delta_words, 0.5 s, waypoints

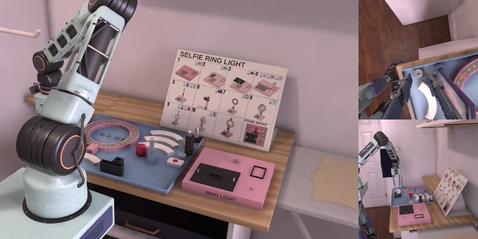R -363 705 1178, 1 100 0, 32 0 95, 36. Base. Camera 754, 2 45 89, 100 -5 0

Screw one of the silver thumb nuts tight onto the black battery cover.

R right 1 down 20 tipaway 0 B500500500
